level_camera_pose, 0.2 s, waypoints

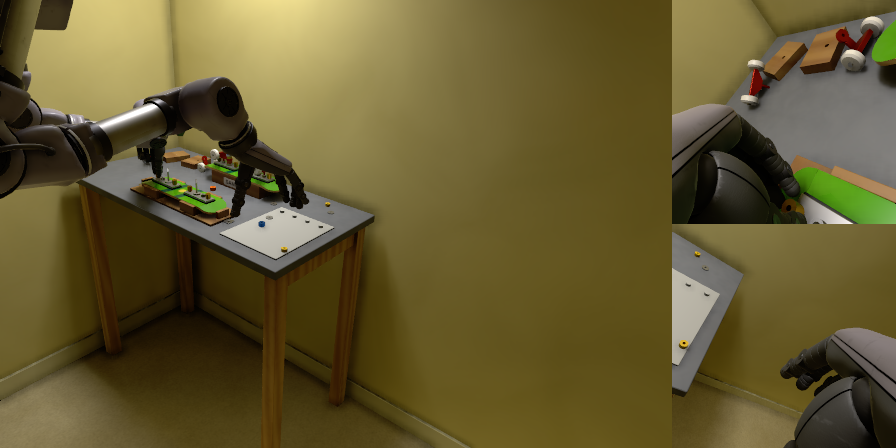R -106 343 787, 0 100 0, 77 0 64, 96, tips 15 -12 123, 26 105 124, 5 106 125, -16 106 122, -40 102 103. L -508 500 1345, 0 100 0, 39 0 -92, 11, tips 15 -33 125, 22 -60 125, 5 -59 125, -11 -40 66, -27 -37 59. Base. Camera 1348, 4 43 90, 100 -8 0
R473586447500600500577500564096t500500500i500500500m500500500r500500500l500500500 L373625586500600500539500408011t500500500i500500500m500500500r500500500l500500500 B500500500

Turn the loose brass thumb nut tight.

L373625586500600500528500404007t500501499i500504500m500505500r500500499
